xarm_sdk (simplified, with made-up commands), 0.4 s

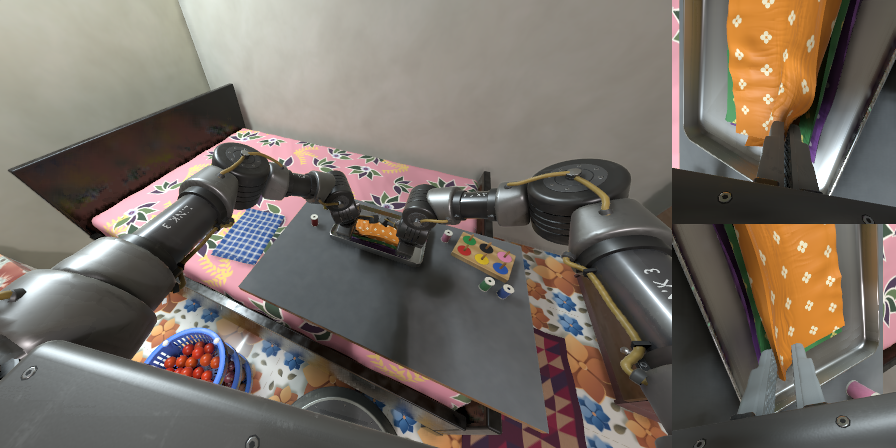R 638 -114 790, 46 -9 -88, 87 -17 47, 16. L 684 75 777, 46 -9 -88, -87 17 -47, 3. Base. Head 12 47. Camera 128 17 1395, 67 15 -73, 21 -98 0
right.set_servo_cartesian([638.3, -113.6, 790.1, 152.0, -0.2, 78.8])
right.set_gripper_position(124)
left.set_servo_cartesian([684.3, 74.7, 776.6, -151.9, -0.2, -101.3])
left.set_gripper_position(23)
base.move(0.0, 0.0, 0.0)
head.move(12.2, 46.8)

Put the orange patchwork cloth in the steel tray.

right.set_servo_cartesian([628.5, -111.3, 825.6, 152.1, -0.1, 78.8])
left.set_servo_cartesian([676.3, 76.0, 783.7, -150.7, 0.1, -101.8])
left.set_gripper_position(0)
